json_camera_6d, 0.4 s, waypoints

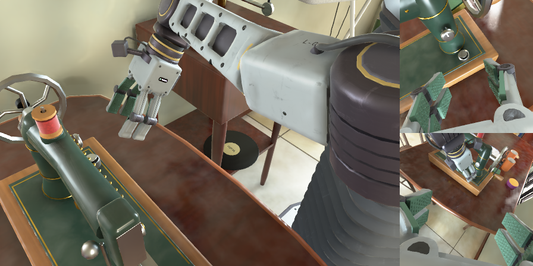R -46 -309 708, -34 94 -5, -91 -32 26, 112. L -144 -27 620, -52 78 36, -47 -61 64, 70. Camera 558, 3 -74 -68
{"right": {"position": [-0.046, -0.309, 0.708], "rotation": [-0.227, -0.130, -0.965, -0.911, -0.322, 0.257], "gripper": 0.112}, "left": {"position": [-0.144, -0.027, 0.620], "rotation": [-0.716, -0.160, -0.679, -0.469, -0.611, 0.638], "gripper": 0.070}}

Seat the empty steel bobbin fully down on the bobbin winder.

{"right": {"position": [-0.046, -0.308, 0.707], "rotation": [-0.227, -0.128, -0.965, -0.911, -0.322, 0.257], "gripper": 0.112}, "left": {"position": [-0.133, -0.037, 0.620], "rotation": [-0.705, -0.183, -0.685, -0.469, -0.605, 0.644], "gripper": 0.070}}
